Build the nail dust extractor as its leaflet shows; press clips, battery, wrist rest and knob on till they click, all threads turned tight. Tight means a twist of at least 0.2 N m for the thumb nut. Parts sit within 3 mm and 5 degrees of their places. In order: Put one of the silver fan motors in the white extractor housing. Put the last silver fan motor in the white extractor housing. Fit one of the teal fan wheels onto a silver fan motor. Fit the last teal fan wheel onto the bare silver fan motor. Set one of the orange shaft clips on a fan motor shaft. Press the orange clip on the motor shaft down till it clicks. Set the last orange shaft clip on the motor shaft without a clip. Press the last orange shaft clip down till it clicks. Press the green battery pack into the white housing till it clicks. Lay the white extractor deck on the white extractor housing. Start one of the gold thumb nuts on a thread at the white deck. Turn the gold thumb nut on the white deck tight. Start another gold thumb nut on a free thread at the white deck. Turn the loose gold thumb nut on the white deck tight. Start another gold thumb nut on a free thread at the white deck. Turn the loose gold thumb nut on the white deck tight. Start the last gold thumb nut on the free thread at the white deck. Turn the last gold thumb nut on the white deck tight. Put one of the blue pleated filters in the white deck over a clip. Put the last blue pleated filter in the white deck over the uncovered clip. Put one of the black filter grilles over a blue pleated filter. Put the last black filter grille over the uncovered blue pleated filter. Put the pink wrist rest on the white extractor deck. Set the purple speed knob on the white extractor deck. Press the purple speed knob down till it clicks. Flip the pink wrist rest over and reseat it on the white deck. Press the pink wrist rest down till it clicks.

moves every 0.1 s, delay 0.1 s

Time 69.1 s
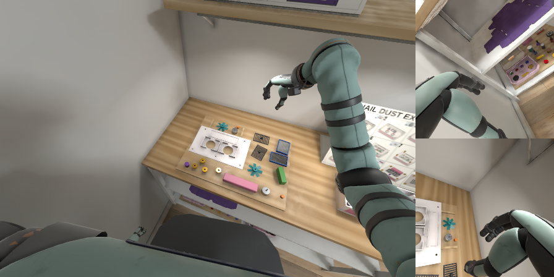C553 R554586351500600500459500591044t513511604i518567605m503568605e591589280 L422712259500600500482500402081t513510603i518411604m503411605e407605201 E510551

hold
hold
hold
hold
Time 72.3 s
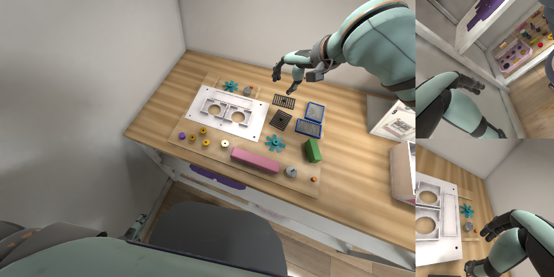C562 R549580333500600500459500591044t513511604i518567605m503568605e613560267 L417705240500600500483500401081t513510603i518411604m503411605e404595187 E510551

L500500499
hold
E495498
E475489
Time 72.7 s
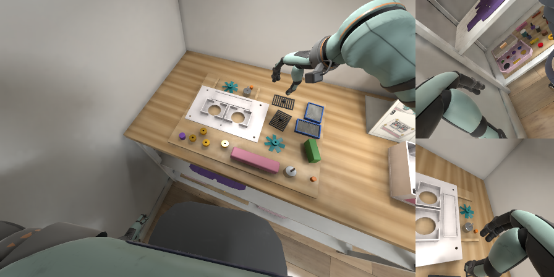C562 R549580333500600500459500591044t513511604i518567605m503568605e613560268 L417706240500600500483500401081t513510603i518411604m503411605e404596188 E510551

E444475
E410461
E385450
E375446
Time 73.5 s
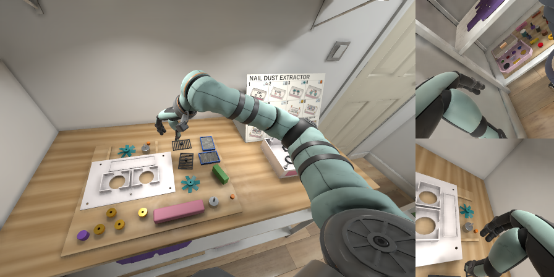C543 R471587337500600500410500544044t513511604i518567605m503568605e562567328 L429713181500600500550500413081t513510603i518411604m503411605e453603132 E469534

hold
hold
hold
hold
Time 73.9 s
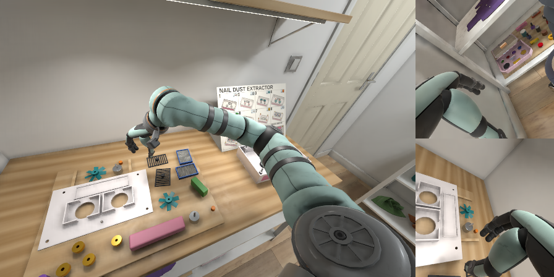C539 R459589333500600500406500534044t513511604i518567605m503568605e551569334 L435714173500600500559500419081t513510603i518411604m503411605e463604127 E463531

hold
R491504503500497500500
R479510506500494500500
R468516509500492500500
R461520512500490500500
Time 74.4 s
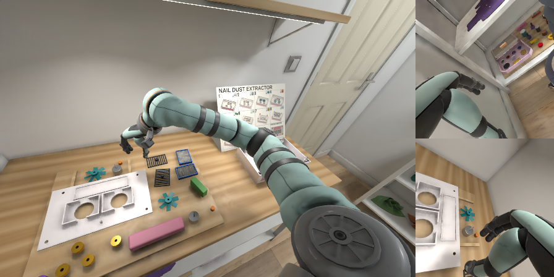C539 R453592335500600500404500528044t513511604i518567605m503568605e546571333 L435714173500600500559500420081t513510603i518411604m503411605e463604127 E463531

R458523513500488500500
R459525512501488501500
R464527510501489501500
R471526508501490501500
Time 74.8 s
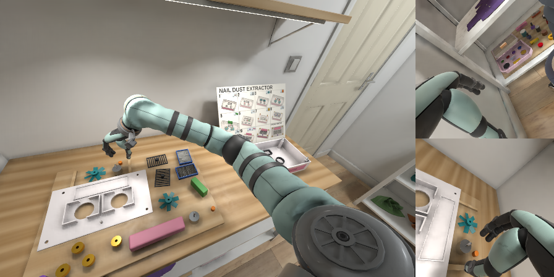C539 R435603341501600499401501511044t513511604i518567605m503568605e530576330 L435714173500600500559500420081t513510603i518411604m503411605e464604127 E463531

R482523506501493501500
R491519503501495501500
R497510501
hold
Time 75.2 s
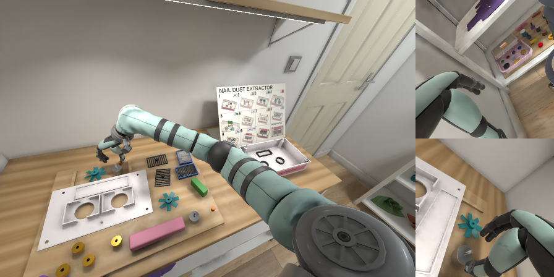C539 R428613343501600500400501500044t513511604i518567605m503568605e520580325 L435714173500600500559500420081t513510603i518411604m503411605e464604127 E463531

R501499500
R501499500500500500500
hold
R501499499
R501503499
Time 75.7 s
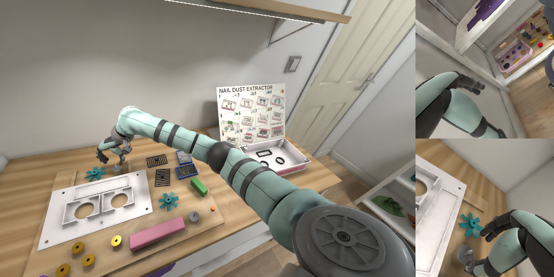C539 R428613343501600500400501500044t513511604i518567605m503568605e520580325 L435714173500600500559500420081t513510603i518411604m503411605e464604127 E463531

R501508499
R502512499
R502515499
R501514499
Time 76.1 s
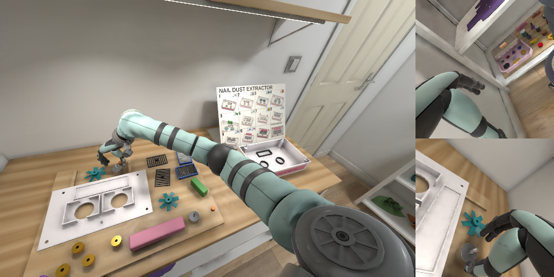C539 R428617343500600500400500500044t513511604i518567605m503568605e520582324 L435714173500600500559500420081t513510603i518411604m503411605e464604127 E463531

R501512499
R501508499
R501505500
R501503500
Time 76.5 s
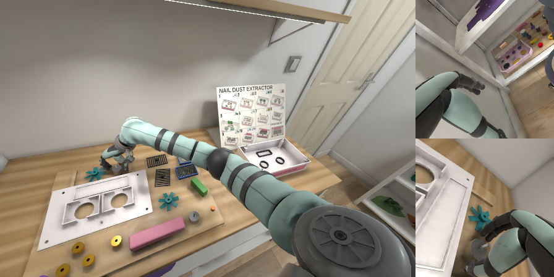C539 R428623343500600500400500500044t513511604i518567605m503568605e520585323 L435714173500600500559500420081t513510603i518411604m503411605e464604127 E463531

hold
hold
hold
Rt500506500i500495500m500495500
hold
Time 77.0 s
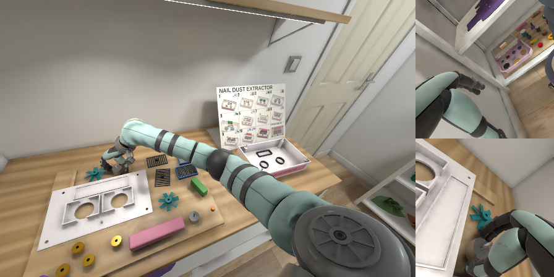C539 R428624343500600500400500500044t513511604i518567605m503568605e520585323 L435714173500600500559500420081t513510603i518411604m503411605e464604127 E463531

hold
Rt500504500i500496500m500495500
Rt500504500i500496500
Rt500504500i500496500m500496500
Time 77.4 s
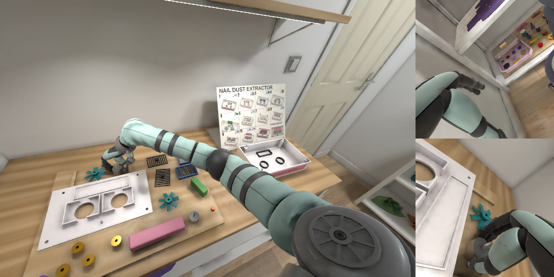C539 R428624343500600500400500500031t513517604i518561605m503561605e520585323 L435714173500600500559500420081t513510603i518411604m503411605e464604127 E463531

Rt500504500i500496500m500496500
Rt500499500i500501500m500495500
Rt500506499i500497500m500499500
Rt501516496i500491498m500497499
Rt502525492i499486496m500495497
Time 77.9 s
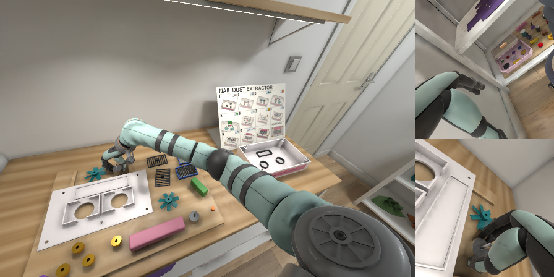C539 R428624343500600500400500500028t513518605i518559605m503558605e520585323 L435714173500600500559500420081t513510603i518411604m503411605e464604127 E463531

Rm500493497
R503493500t502523493i499485496m500491497
R507485501t502522493
R517480502500501501500
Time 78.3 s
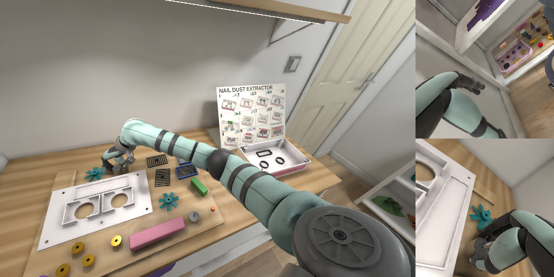C539 R428623343501600500400501501025t513521604i518558605m503559605e520585323 L435714173500600500559500420081t513510603i518411604m503411605e464604127 E463531

R531479504499504501500
R542482507499506500500t502525492i499484495m501490497
R549488509500507500500t502526491i499483495
R552492509500508500500
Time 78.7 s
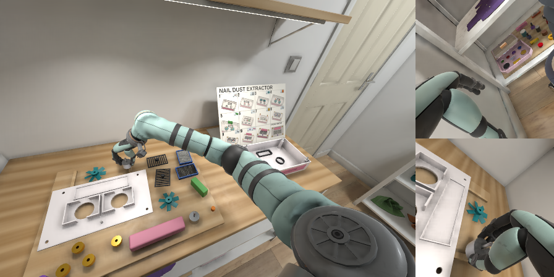C539 R440616345500600500400500506024t513521604i518558605m503558605e533584327 L435714173500600500559500420081t513510603i518411604m503411605e464604127 E463531

R552494509499508499500i499483494
R552495509499508499500
R552494509500508500500
R552495509500508500500e548494493
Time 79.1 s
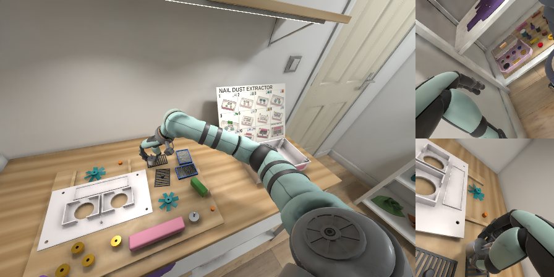C539 R462613349500600500402500518024t513521604i517557605m503558605e555582329 L435714173500600500559500419081t513510603i518411604m503411605e463604127 E463531

R553495509499508499500e546492491
R552495509499508499500
R552495509500508500500
R552495508500508500500
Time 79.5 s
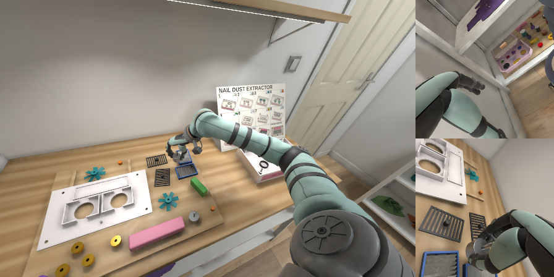C539 R485611353500600500405500530024t513521604i517557605m503558605e576578325 L435714173500600500559500419081t513510603i518411604m503411605e463604127 E463531

R552495508500508499500
R551494509499507499500
R551494509499508500500
R551495509500508500500e532474476
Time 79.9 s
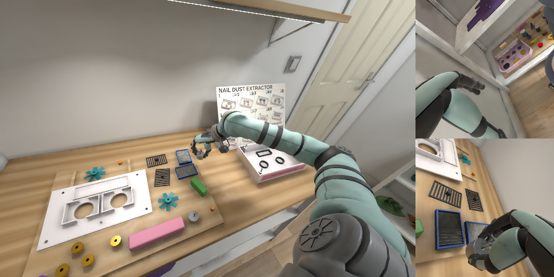C539 R507610357500600500409500541024t513521604i517557605m503558605e595568317 L434714173500600500559500420081t513510603i518411604m503411605e463604127 E463531

R551495508500508499500e527476476
R551495508500508499500e526479474
R551495508500508499500e523491474
R551495509500508499500
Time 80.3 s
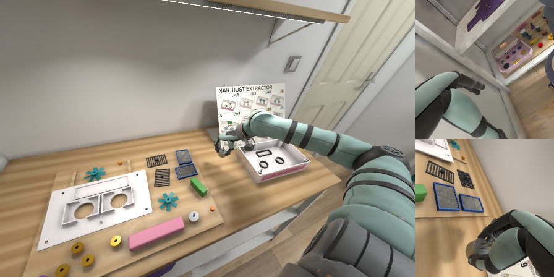C539 R530609361499600499414500552024t513521604i517557605m503558605e607558306 L434714173500600500559500420081t513510603i518411604m503411605e463605127 E463531

R552494509500508499500
R552494509500508499500
R552495509500508499500
R552496509500508499500
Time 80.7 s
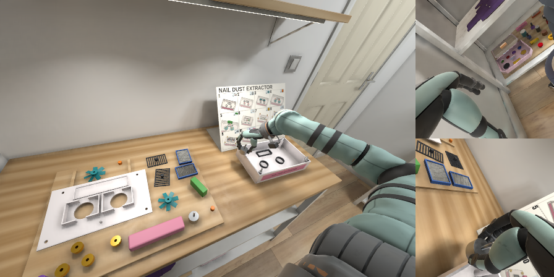C539 R552606365500600499421500561024t513521604i517557605m503558605e615560295 L434714173500600500559500420081t513510603i518411604m503411605e463604127 E463531

R552496508500509500500
R552496508500509500500
R552496509500508499500t501526490m501490496
R551500509500508499500
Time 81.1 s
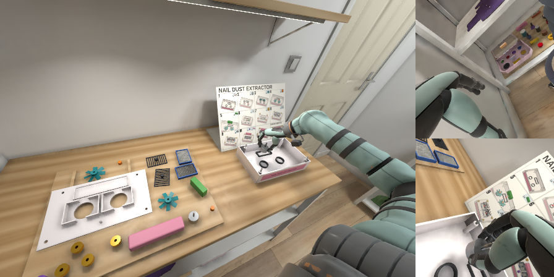C539 R575605369499600499429500571024t513521604i517557605m503558605e619564287 L434714173500600500559500420081t513510603i518411604m503411605e463604127 E463531

R550506508500508499500
R542514507500508499500
R529523504500507499500
R516527502500505499500
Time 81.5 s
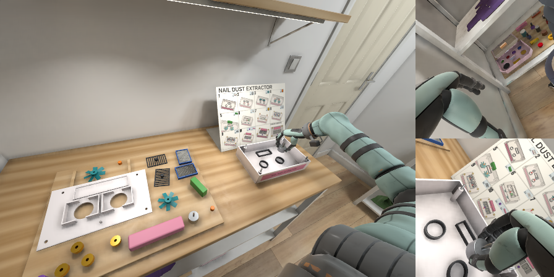C539 R596608373499600499438500578024t512521604i517557605m503558605e619567285 L434714173500600500559500420081t513510603i518411604m503411605e463604127 E463531

R506523500500503500500
R501515500
hold
hold
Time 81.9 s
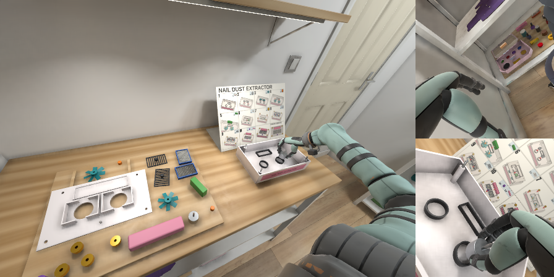C539 R600618374499600499441500581024t512521604i517557605m503558605e618573284 L434714173500600500559500420081t513510603i518411604m503411605e463604127 E463531

hold
hold
R499498499
R498498498
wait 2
